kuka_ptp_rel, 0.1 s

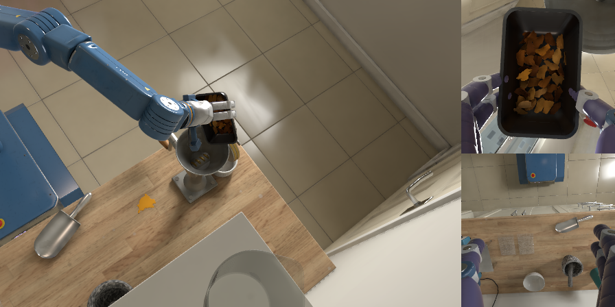R joints 172 -21 65 22 -107 -81, 457 -52 496, -4 0 -100, 1 100 0, 126, tips 0 -75 146, 12 74 147, -12 74 147. L joints 131 19 38 -57 -83 41, 639 585 371, -5 71 -71, -61 -58 -54, 72, tips 0 47 145, 12 -43 146, -12 -41 147. Torso joints 781. Camera 982 189 1370, -21 33 -92, 60 79 15

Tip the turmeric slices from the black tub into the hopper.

L: PTP_REL {A1 -1.20, A2 -1.13, A3 -0.58, A4 -1.75, A5 -0.90, A6 0.04}
L: GRIP(57.1)
